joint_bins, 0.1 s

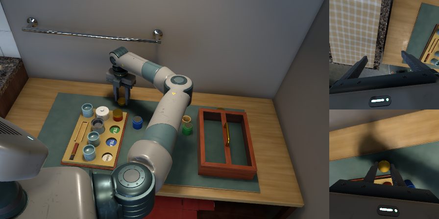R joints 82 37 -90 71 -94 84 -108, 727 -313 45, -1 0 -100, -61 -79 1, 45. L joints 100 42 -83 90 -83 104 -131, 648 275 280, 0 0 -100, 0 -100 0, 128. Torso joints 682. Base. Camera -227 -185 1015, 64 -24 -73, -27 -96 8

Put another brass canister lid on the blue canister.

131 138 129 145 129 132 135 69 128 128 128 128 128 128 128 255 128 128 128 128
